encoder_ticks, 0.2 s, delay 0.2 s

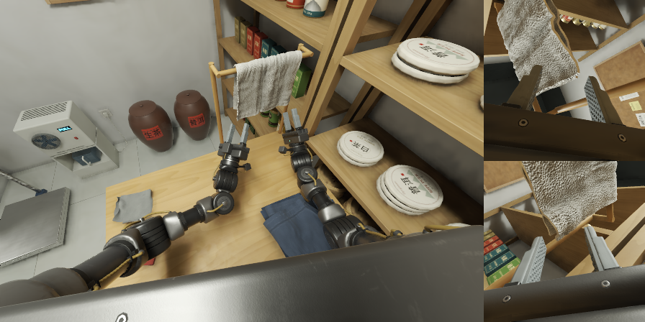R joints 15 12 -11 71 10 45 -64, 660 -288 1052, 75 14 65, -61 -22 76, 51. L joints 31 0 -76 71 55 8 -123, 610 -74 1054, 82 -36 44, 55 71 -44, 56. Torso joints 837. Base. Head -9 54. Camera 122 -11 1523, 58 -9 -81, -15 -99 0
2224,2181,1921,2860,2162,2555,1318,51,2399,2046,1188,2854,2675,2142,648,56,837,0,0,2048,1951,2667

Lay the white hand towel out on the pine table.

2260,2178,1916,2848,2157,2532,1317,51,2427,2020,1207,2811,2653,2137,664,56,837,0,0,2048,1950,2666
